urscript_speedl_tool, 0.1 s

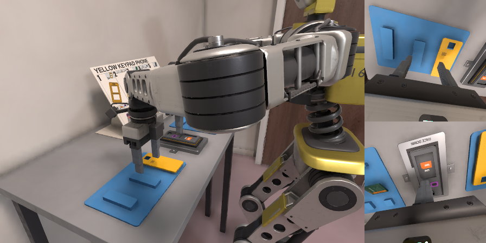R -17 319 675, 0 100 0, -42 0 -91, 0. L -99 310 467, 0 100 0, 43 0 90, 66. Base. Camera 362, -1 39 92, 100 2 0

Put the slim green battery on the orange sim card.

speedl(in_tool([0.106, 0.033, -0.005, 0.00, 0.00, 0.00]), a=5) # right
rq_move(255) # right
speedl(in_tool([0.000, 0.000, 0.000, 0.00, 0.00, 0.00]), a=5) # left
rq_move(101) # left
set_base([0.000, 0.000, 0.00])
